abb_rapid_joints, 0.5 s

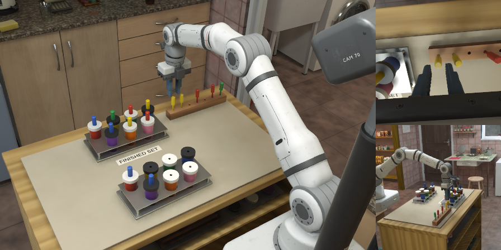R joints 1 50 61 0 69 -1, 752 -7 1022, 1 0 -100, 1 -100 0, 23. Torso joints 539. Base. Camera -305 631 1815, 66 -44 -61, -53 -85 5
MoveAbsJ [0.6,49.6,60.8,0.0,68.8,-1.4], vmax, fine, tool0;
g_MoveTo 22.8;
Set_torso [539.1];
Set_base [0.0,0.0,0.0];

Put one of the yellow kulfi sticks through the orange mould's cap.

MoveAbsJ [0.6,50.8,61.7,-0.1,66.6,-1.4], vmax, fine, tool0;
